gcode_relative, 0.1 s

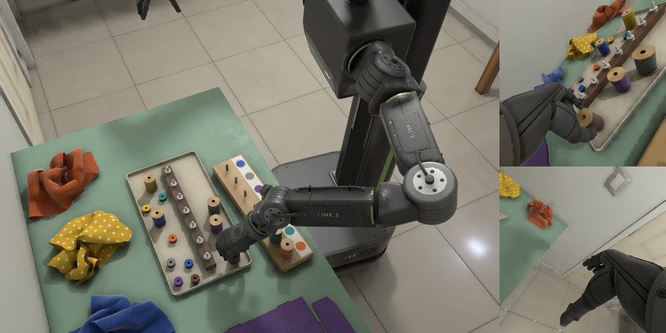R 494 -281 248, 0 0 -100, 100 0 0, 81, tips 13 -10 103, 18 89 104, 3 90 105, -11 90 102, -24 88 86. L 475 387 48, 0 0 -100, -100 8 0, 21, tips 13 -16 104, 13 -62 105, 6 -37 62, -8 -34 55, -18 -33 50. Base. Camera 594 910 1065, -18 -58 -79, -96 29 0

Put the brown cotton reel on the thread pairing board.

T2 G91 G1 X0.1 Y-0.3 Z0.0 A0.0 B0.0 C0.0 S15.3
T2 M100 (thumb) 0.0 -1.0 0.0
T2 M100 (index) 0.0 1.5 0.0
